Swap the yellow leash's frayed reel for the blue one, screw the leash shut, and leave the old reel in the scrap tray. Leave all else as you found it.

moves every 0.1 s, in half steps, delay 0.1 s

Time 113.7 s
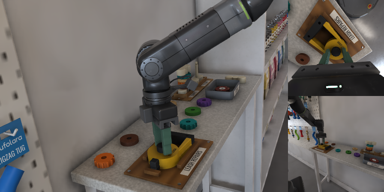C519 R504589411500600500542500409040e577477390

R502498499500396500500
R502498499498394501500
R503498501498394501500
R503500501500394500500
R503500501500394500500
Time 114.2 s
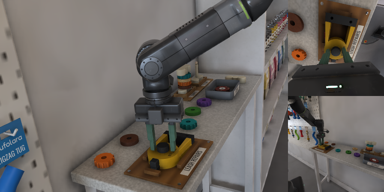C519 R504589411500600499598500482040e577477390

R502498499500394500500
R503498501500394500500
R503498501500394500500
R503498501498394501500
R502498499498394501500
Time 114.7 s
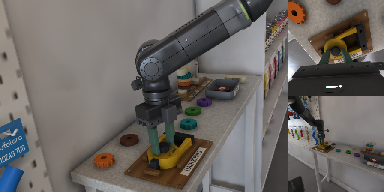C519 R504589411501600500570500572040e577477389

R503498501500394500500
R503500501500392500500
R503500501498392501500
R500498500498394501500
R502498499501394502500
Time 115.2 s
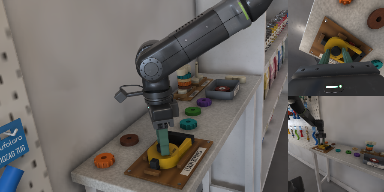C519 R504589411501600499479501598040e577477390

R503498501501394502500
R503498501500394500500
R503498501500394500500
R502500499500394500500
R502498499498394501500
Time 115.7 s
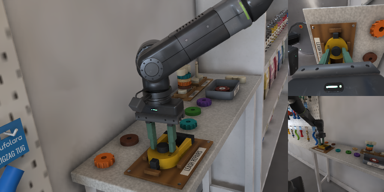C519 R504589411500600500407500537040e577477389

R503498501498394501500
R503498501501396502500
R503500501501410502500
R502500499500432500500
R501498502500462500500
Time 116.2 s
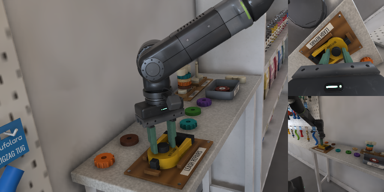C519 R504589411500600500413500451040e577477389

R501498502500486500500
R503498501
hold
R502498499500500500460
hold
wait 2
